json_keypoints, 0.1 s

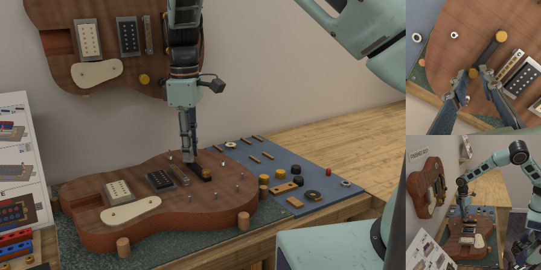R 510 231 95, 1 0 -100, -94 35 -1, 26. Base. Camera -209 281 412, 93 -11 -36, -13 -99 -5
{"arm": {"points": [509.4, 231.4, 214.9, 531.8, 223.1, 95.1, 489.1, 239.3, 94.7]}, "base": [0.0, 0.0, 0.000]}

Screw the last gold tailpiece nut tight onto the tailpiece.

{"arm": {"points": [509.5, 230.9, 215.2, 533.4, 233.0, 95.4, 487.8, 229.3, 95.0]}, "base": [-0.1, -0.1, 0.000]}
